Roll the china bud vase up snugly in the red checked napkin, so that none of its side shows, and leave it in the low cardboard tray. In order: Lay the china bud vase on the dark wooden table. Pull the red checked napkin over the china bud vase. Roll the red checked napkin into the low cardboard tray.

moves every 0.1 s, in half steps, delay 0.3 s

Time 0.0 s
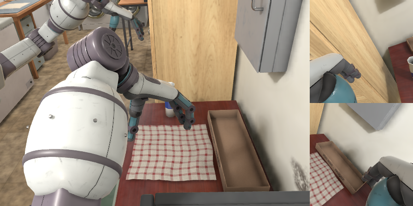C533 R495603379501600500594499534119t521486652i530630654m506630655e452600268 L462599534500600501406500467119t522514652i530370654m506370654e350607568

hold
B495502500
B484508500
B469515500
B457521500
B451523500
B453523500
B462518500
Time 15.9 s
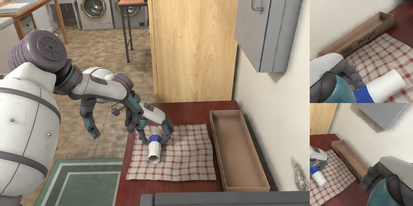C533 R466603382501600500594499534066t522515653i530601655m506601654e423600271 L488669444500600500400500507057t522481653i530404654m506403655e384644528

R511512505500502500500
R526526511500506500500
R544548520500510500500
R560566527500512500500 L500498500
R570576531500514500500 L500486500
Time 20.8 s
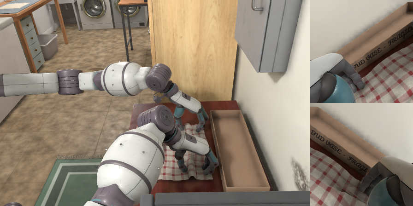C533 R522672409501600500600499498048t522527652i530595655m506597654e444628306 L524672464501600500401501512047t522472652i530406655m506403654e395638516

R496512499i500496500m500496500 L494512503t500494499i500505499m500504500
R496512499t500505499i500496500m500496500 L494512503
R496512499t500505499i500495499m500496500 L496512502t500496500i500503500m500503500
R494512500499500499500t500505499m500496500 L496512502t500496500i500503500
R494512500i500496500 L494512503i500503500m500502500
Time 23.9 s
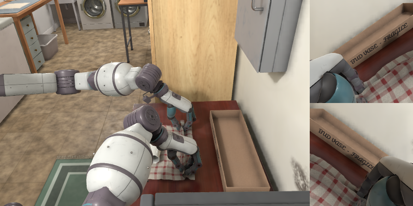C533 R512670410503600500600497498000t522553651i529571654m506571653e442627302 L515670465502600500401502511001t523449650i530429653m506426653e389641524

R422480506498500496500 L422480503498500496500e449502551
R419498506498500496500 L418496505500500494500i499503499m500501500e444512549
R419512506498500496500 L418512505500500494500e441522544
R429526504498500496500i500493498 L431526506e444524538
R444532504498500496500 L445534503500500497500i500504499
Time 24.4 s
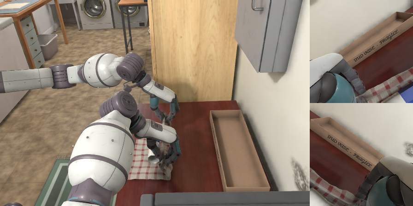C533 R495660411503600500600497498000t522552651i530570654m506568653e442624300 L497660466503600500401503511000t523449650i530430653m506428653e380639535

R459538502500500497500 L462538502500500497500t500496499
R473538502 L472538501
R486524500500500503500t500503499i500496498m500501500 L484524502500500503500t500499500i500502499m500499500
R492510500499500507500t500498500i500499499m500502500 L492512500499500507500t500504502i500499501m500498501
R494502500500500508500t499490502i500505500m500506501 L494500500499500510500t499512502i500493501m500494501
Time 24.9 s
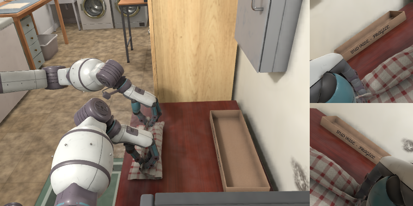C533 R479666413508600499600492499000t522552651i530569654m506568653e440628298 L481666467508600500401508511000t522449650i530430653m506429653e367645543

R492498500502500510500t499492502i500503501m500503501 L493498499500500511500t499509502i500495501m500497501
R490496499500500511500t500491502i500506501m500505501 L492494500502500510500t500509502i500494501m500495501
R489492500500500511500t500497501i500502501m500502501 L489494500502500510500t500503501i500498501m500499501
R490482502t500495500i500504500m500505500 L490482502t500505500i500496500m500496500
R494468503t500493500i500506500m500507500 L496470502t500507500i500493500m500494500
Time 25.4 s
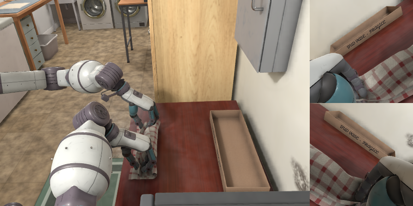C533 R476669413503600500600497499007t521545653i530572654m506572654e440629298 L478668467502600500401502511012t521457653i530425654m506425654e366646544

R500454506t500490500i500509500m500510500 L500454503t500510500i500490500m500491500
R504448510t500489500i500511500m500511500 L503448506t500511500i500489500m500489500e510470504
R516460529499502504500t500489500i500511500m500511500 L516452527499500499500t500510500i500491500m500490500e504470507
R529480553499504507500t500489500i500511500m500511500 L534464552498500496500e497476511
R540496571500504508500t500489500i500511500m500511500 L551478574498500493500
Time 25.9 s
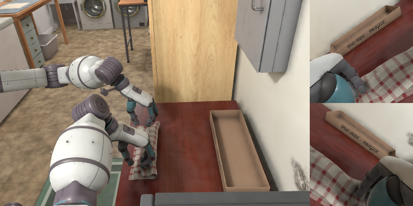C533 R474664413498600500600502499021t521537653i530578655m506579654e441626299 L476664467498600501401498511026t521465653i530419655m506419655e368642544

R543504577500504508500t500488500i500511500m500511500 L560484585500500492500
R544502575502504507500t500490500i500509500m500509500 L560484585498500490500
R541502573500504506500m500505500 L555484578500500489500
R535502562500504506500 L544488564
R526502548 L532490545500500494500
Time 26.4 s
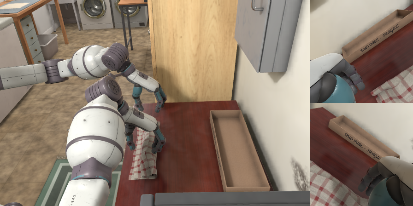C533 R481657426492600500600508496059t521519654i530598655m506598655e448625314 L486654481502600500401502511048t521476653i530408655m506408655e368637546

R516502527501502501500 L517496522
L507498507
L500500500501500499500
Le496494504
hold
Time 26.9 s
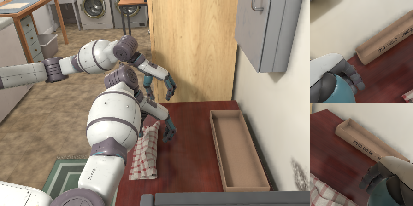C533 R488658440487599500599513493070t521513654i530603655m506603655e452624330 L496651495507600499401507511048t521476653i530408655m506407655e368636546

hold
R492508500
R484514502t500501500i500499500m500499500
R482526502501500499500
R487532502
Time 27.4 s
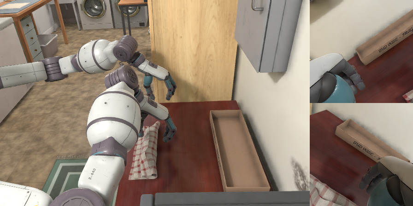C533 R488658440487599501599513493070t521513654i530603655m506603655e452625330 L496651495508600500401508511048t521476653i530408655m506407655e368635546

R494540500
R500538500
R500536500
R500530500
R499518499
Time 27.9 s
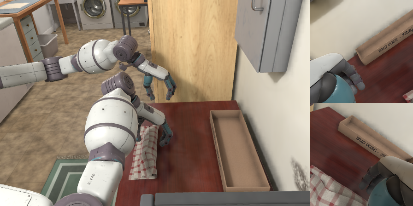C533 R485664441488599501599512493069t521513653i530602655m506602655e451628329 L496651495508600500401508511048t521476653i530408655m506407655e368635546

hold
hold
Rt500501500i500498500m500498500
Rt500504500i500495500m500495500
Rm500495500
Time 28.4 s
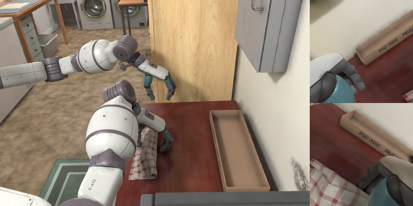C533 R485670440488599501599512493069t521513653i530602655m506602655e450631328 L496651495508600500401508511048t521476653i530408655m506407655e368635546

Rt500504500i500495500m500495500
Rt500504500i500495500m500495500
Rt500504500i500495500m500495500
Rt500504500i500495500m500495500
Rt500504500i500494500m500495500
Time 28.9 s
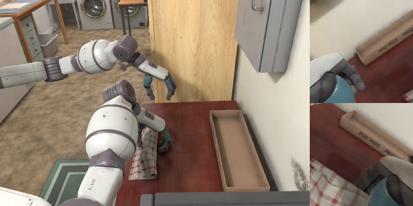C533 R485670440488599501599512493059t521517654i530596655m506596655e450631328 L496651495508600500401508511048t521476653i530408655m506407655e368635546

Rt500505500i500494500m500495500
Rt500505500i500494500m500495500
Rt500506500i500494500m500495500
Rt500502500i500493500m500494500
Ri500497499m500494499
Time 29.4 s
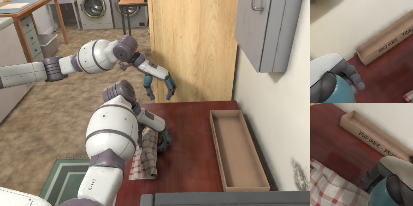C533 R485670440488599501599512493047t521522654i530589655m506589655e450631328 L496651495508600500401508511048t521476653i530408655m506407655e368635546

Rm500493499
Rm500493499
Rt501508499i500496500m500497499
Rt501515498i499492499m500496498
Rt501522496i499488497m500493497
Rt501523496i499485496m500492497
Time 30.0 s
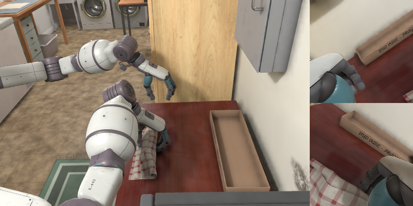C533 R485670440488599501599512493046t521519654i530586655m506585656e450631328 L496651495508600500401508511048t521476653i530408655m506407655e368635546

hold
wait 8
R506486500
R513472501
R525460499
R538462498500500497500
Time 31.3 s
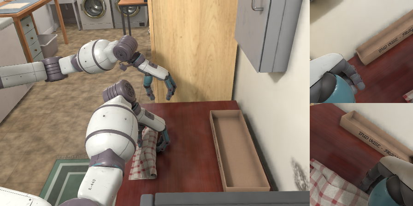C533 R485670440488599501599512493046t521520654i530586655m506586655e450631328 L496651495508600500401508511048t521476653i530408655m506407655e368635546

R561470494500500494500
R579478496498500493500
R592484494498500493500 L500500500
R596484495500500492500
R596482495501500490500
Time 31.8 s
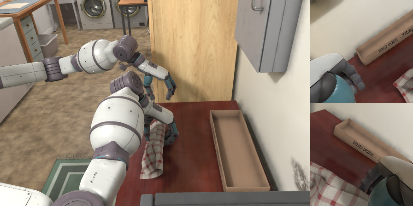C533 R493662440490599501599511493046t521520654i529586655m506585655e451626329 L496651495508600500401508511048t521476653i530408655m506407655e368635546

R596482495501500490500
R596482495500500492500
R595486494500500492500
R588488495
R579492496500500494500
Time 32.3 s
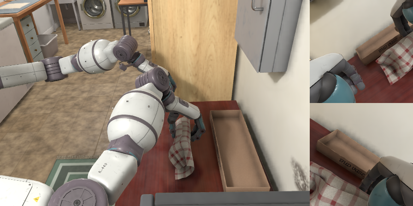C533 R520658438496600500600504493045t521520654i529586655m506585655e453621333 L496651495508600500401508511048t521476653i530408655m506407655e368635547

R576490496501500496500
R575494497
R575494497
R575496497
R575496497
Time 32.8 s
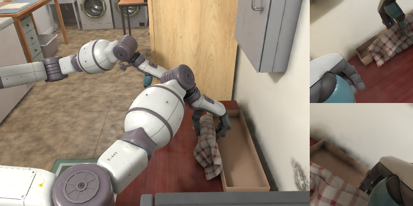C533 R541655437499600499600501493045t521520654i529586655m506585655e454618340 L496651495508600500401508511048t521476653i530408655m506407655e368635546

R572498497
R558510497
R540524499
R514538500
R496542502
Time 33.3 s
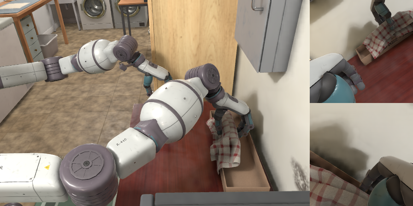C533 R560655435498600500600501493045t521520654i529586655m506585655e455614352 L496651495508600500401508511048t521476653i530408655m506407655e368635547

R490542499500500497500
R492536500
R493530502
R496526502e496520496
R499516501
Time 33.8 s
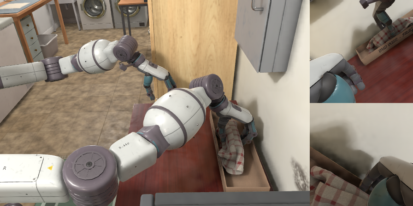C533 R562663435500600500600500493045t521520654i529586655m506585655e455618354 L496651495508600500401508511048t521476653i530408655m506407655e368635547

hold
Ri500486497
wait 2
Rt501521497i500488497m500493498
Rt501513498i500496499m500500499
Rt500505499i500505499m500506499
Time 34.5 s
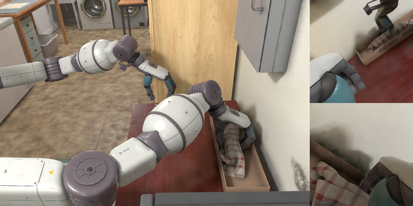C533 R561669436500600500600500493045t521520654i530586655m506585655e455621353 L496651495508600500401508511048t521476653i530408655m506407655e368635546

Rt500502499i500508499m500508499
Ri500507500m500507500
Ri500505500
Ri500502500
Ri500499500
Ri500499500m501501500
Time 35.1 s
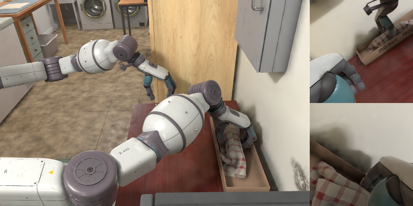C533 R561669436500600500600500493049t521523653i530592654m505592654e455621353 L496651495508600500401508511048t521476653i530408655m506407655e368635547

hold
R501496499500500503500
R501486499502500510500
R503476500502500516500
R504466501502500521500
R496466502500500520500
R482472502500500514500m499500500
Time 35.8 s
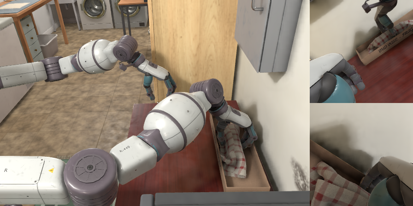C533 R561667435496600500600504493052t521522653i530594654m506595654e455620354 L496651495508600500401508511048t521476653i530408655m506407655e368635546

R470480499
R465484499
R463488501m500499500
R463492504
R462494502
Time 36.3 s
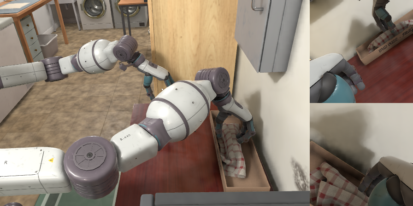C533 R557660436484599501599516493052t521522653i530594654m506595654e455615359 L496651495508600500401508511048t521476653i530408655m506407655e368635547

R460496504
R462494502
R466486501
R468470502500500500500t500496500i500504500m500504500
R468452502500500497500t500492500i500507500m500507500
